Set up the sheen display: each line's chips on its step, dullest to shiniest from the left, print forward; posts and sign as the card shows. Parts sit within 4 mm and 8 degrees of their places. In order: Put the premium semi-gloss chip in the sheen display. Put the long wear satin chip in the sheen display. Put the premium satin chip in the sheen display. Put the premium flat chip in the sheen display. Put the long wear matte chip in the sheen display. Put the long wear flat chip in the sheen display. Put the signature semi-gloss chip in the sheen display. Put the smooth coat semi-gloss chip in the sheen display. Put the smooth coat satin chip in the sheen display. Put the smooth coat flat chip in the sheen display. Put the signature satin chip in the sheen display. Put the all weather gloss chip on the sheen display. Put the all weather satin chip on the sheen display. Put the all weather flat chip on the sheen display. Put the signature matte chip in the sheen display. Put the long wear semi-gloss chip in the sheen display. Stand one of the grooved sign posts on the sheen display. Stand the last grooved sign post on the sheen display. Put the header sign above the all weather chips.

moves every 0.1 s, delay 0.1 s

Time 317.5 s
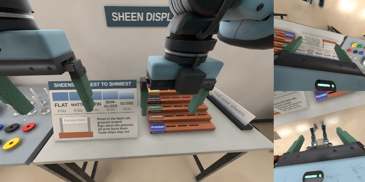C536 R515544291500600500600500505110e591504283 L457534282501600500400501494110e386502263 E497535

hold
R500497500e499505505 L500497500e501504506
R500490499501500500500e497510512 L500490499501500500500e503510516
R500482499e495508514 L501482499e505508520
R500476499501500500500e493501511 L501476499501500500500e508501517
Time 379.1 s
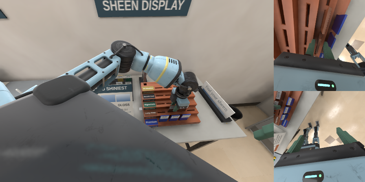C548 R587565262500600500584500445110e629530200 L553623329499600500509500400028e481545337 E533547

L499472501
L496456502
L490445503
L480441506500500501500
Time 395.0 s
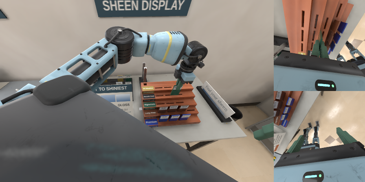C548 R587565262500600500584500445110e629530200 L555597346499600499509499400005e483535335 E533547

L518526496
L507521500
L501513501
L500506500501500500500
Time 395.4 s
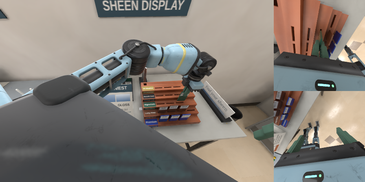C548 R587565262500600500584500445110e629530200 L568607342499600499509499400005e493542329 E533547

hold
hold
hold
L499501500
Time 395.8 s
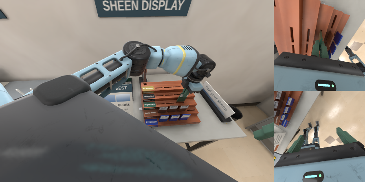C548 R587565262500600500584500445110e629530200 L568609342499600500509500400005e494542329 E533547

L499502499
L500503498500499500500
hold
L500503499
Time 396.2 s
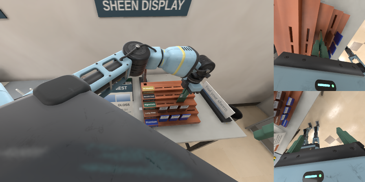C548 R587565262500600500584500445110e629530200 L568610342499600500510500401005e493543329 E533547

L500504500
L500506500
L500505500
L500505500
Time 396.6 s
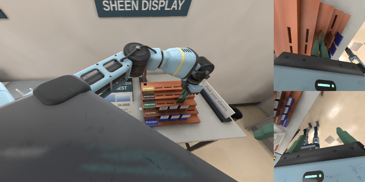C548 R587565262500600500583500445110e629530200 L568612342499600500510500401005e494544329 E533547

L500505500
L500506500
L500505500
L500505500
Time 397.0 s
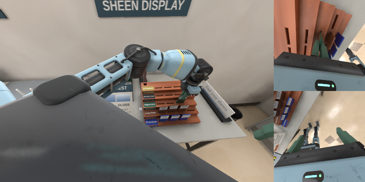C548 R587565262500600500584500445110e629530200 L568614342499600500510500401005e494545329 E533547

L500505500
L500504500
hold
hold
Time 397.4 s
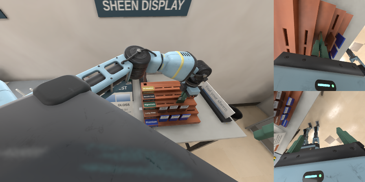C548 R587565262500600500584500445110e629530200 L568616342499600500510500401005e494546329 E533547

hold
L500500500500500500523
hold
hold
hold
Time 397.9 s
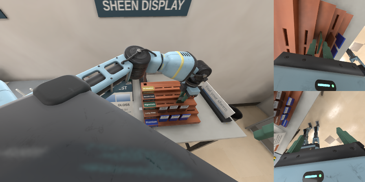C548 R587565262500600500584500445110e629530200 L568616342499600500510500401028e494546329 E533547

L500493500
L500481500
L490472503
L473471507e471474519
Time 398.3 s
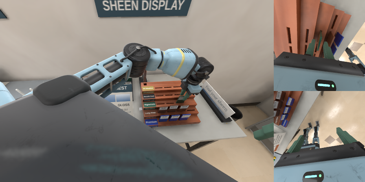C548 R587565262500600500584500445110e629530200 L568611342500600500510500401028e493544329 E533547

L456479513
L444493515499500500500
L438503516
L436505517
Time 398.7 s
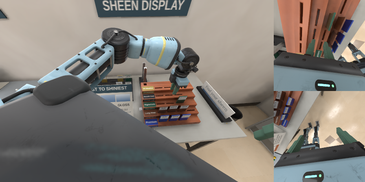C548 R587565261500600500584500445110e629530200 L551604346500600501510501401028e476535339 E533547

L437505517
L438505516
L437506517e442499504
L437506517499501501500e442499500
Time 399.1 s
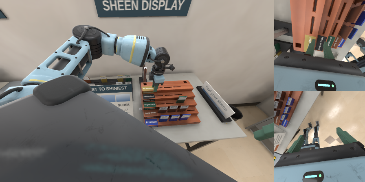C548 R587565261500600500584500445110e629530200 L520606354500600501510501401028e449534346 E533547

L438505517499501500503e443502496
L438506516
L439504517
L438505516
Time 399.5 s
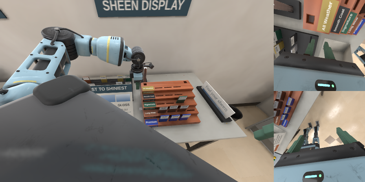C548 R587565261500600500584500445110e629530200 L496608361501600500509500400031e423535344 E533547

L437505517
L438505517
L439505517e459507477
L439505517
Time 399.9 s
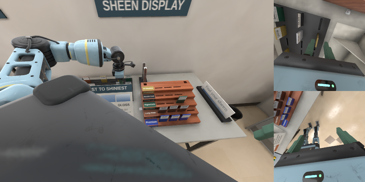C548 R587565262500600500584500445110e629530200 L466611369501600500509500400031e401540336 E533547

L439505517
L438506517
L438505518
L438505517
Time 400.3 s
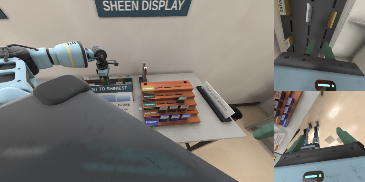C548 R587565262500600500583500445110e629530200 L438613377501600500509500400031e386544325 E533547

L440504517
L442504517
L450507514
L460512511
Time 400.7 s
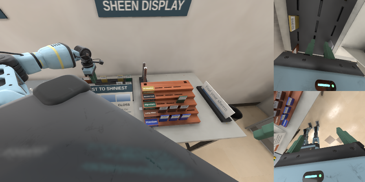C548 R587565262500600500584500445110e629530200 L412615384501600500509499400031e378547317 E533547

L475515507
L488516503
L497511501
hold
